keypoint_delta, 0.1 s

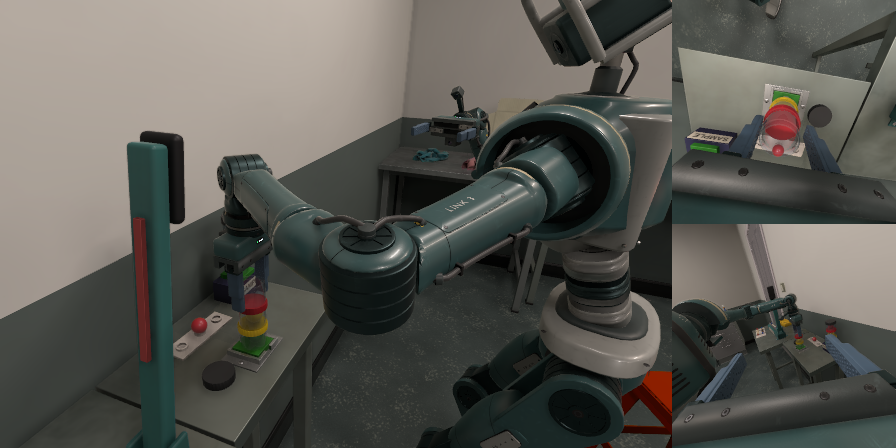R 249 138 932, -65 7 -75, -76 1 65, 110. L -133 362 558, 0 100 1, -40 1 -91, 57. Base. Camera 1301, 1 38 93, 100 -4 0

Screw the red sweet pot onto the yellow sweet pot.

R499500500 L500504501503499490499501503
